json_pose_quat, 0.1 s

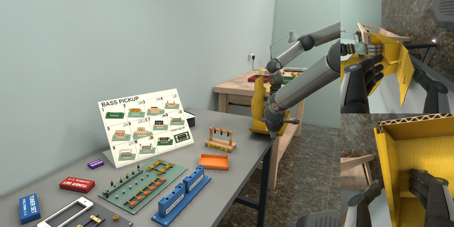R 481 -125 23, 1 -10 -100, -6 99 -10, 54, tips 0 -37 145, 23 34 146, 0 34 146, -23 34 146. L 404 198 83, 14 -82 -55, -9 54 -83, 60, tips 0 38 145, 23 -40 147, 0 -39 147, -23 -39 147. Base. Camera 180 1351 516, 56 -77 -31, -81 -58 -4
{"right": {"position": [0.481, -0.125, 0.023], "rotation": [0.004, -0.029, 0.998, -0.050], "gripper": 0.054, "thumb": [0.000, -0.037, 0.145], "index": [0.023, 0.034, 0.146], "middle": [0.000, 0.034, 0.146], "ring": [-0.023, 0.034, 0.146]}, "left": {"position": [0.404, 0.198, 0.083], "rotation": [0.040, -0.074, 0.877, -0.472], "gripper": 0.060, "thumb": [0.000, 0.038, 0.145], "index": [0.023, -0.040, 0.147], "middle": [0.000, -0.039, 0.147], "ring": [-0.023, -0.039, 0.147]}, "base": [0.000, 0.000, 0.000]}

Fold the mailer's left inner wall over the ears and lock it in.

{"right": {"position": [0.480, -0.127, 0.017], "rotation": [0.002, -0.029, 0.998, -0.057], "gripper": 0.057, "index": [0.023, 0.037, 0.148], "middle": [0.000, 0.037, 0.147], "ring": [-0.023, 0.037, 0.147]}, "left": {"position": [0.410, 0.186, 0.111], "rotation": [0.034, -0.063, 0.884, -0.462], "gripper": 0.032, "thumb": [0.000, 0.019, 0.141], "index": [0.023, -0.032, 0.146], "middle": [0.000, -0.030, 0.146], "ring": [-0.023, -0.031, 0.146]}}
